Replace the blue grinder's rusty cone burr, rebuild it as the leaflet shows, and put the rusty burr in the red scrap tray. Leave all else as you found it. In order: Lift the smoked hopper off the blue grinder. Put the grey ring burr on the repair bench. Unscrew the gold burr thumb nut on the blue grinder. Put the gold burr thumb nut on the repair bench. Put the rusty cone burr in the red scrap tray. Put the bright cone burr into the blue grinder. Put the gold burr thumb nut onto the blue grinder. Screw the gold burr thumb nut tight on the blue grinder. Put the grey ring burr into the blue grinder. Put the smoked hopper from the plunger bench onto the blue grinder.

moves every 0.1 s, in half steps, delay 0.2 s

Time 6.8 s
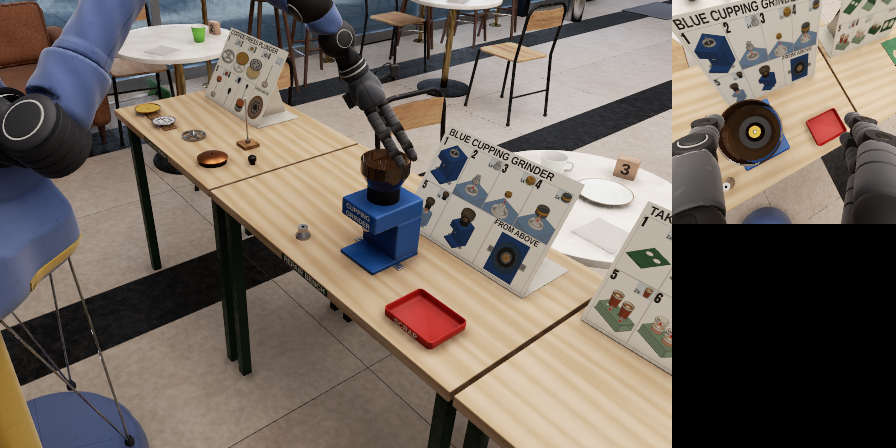C532 R533639562549587503517493402152t500408677i515590678m485590678e401529616

R496498529505490505500e510472466
R495498525504492503500e512476468
R495498523504492503500e510480472
R495496523504492503500e511482474
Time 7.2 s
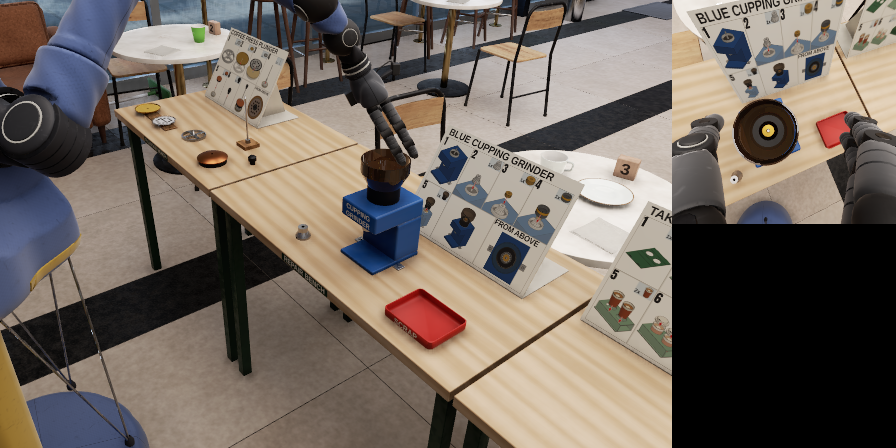C532 R532640569546589508524496403152t500408677i515590678m485590678e401522609

R494496519502492502500e511486478
R496494515502494502500e510488481
R496496513502496502500e510492485
R495496509e511496488
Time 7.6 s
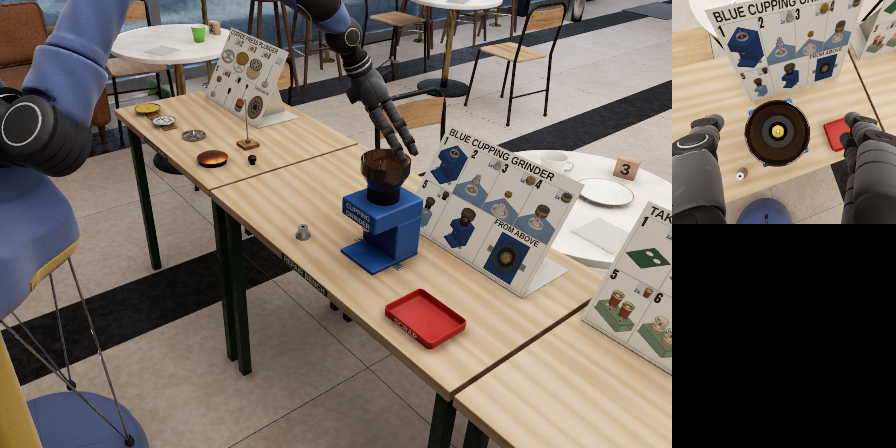C532 R532640573543589512530499405152t500408677i515590678m485590678e401518604

R497494506502498500500e511496492
R497496504e511500494
R496498501500498500500
hold
